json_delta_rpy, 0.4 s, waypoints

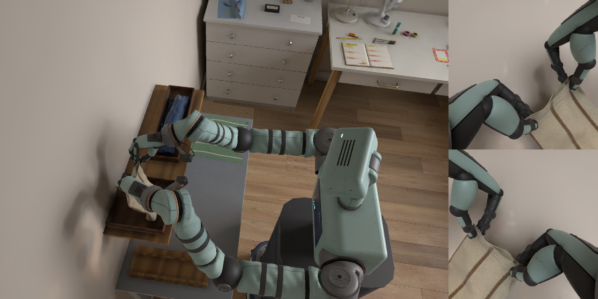R 671 -20 1287, 48 28 -83, 84 13 53, 0, tips 14 27 104, 18 37 104, 6 38 106. L 673 68 1289, 47 -30 -83, -83 17 -53, 0, tips 13 -24 104, 17 -37 103, 3 -36 104. Base. Camera 391 458 2111, 3 -55 -83, -99 -11 4

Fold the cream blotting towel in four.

{"right": {"position": {"x": 30.2, "y": -0.5, "z": -22.3}, "rotation": {"roll": 0.2, "pitch": -1.2, "yaw": 0.4}, "thumb": {"thumb_x": 0.2, "thumb_y": 16.2, "thumb_z": -5.4}, "index": {"index_x": -2.7, "index_y": -8.9, "index_z": -4.9}, "middle": {"middle_x": -1.2, "middle_y": -6.0, "middle_z": -3.3}}, "left": {"position": {"x": 30.3, "y": -0.6, "z": -22.7}, "rotation": {"roll": -0.3, "pitch": -1.6, "yaw": 0.0}, "thumb": {"thumb_x": -0.3, "thumb_y": -6.4, "thumb_z": -1.7}, "index": {"index_x": -0.4, "index_y": 3.0, "index_z": -1.4}, "middle": {"middle_x": -0.4, "middle_y": 0.5, "middle_z": -0.3}}, "base": {"forward": 0.1, "left": 0.1, "turn_left": 0.0}}
